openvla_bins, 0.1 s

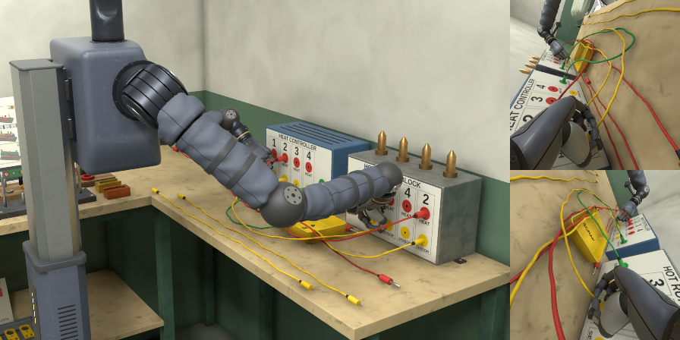R 309 155 1714, 37 80 47, -50 -25 83, 0, tips 18 40 105, 19 53 108, 6 46 62, -11 43 55, -22 42 51. L 27 31 2129, 37 81 46, -49 -26 83, 0, tips 18 -39 106, 20 -51 108, 7 -44 65, -10 -42 58, -21 -41 53. Base. Camera 1542, 0 -96 -29

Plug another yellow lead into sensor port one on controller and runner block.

132 127 131 128 128 128 0 128 128 128 128 128 128 128 128 128 128 128 128 128 128 128 131 128 131 128 128 128 0 128 130 130 127 126 130 128 128 129 128 129 130 128 128 128 128 128 128
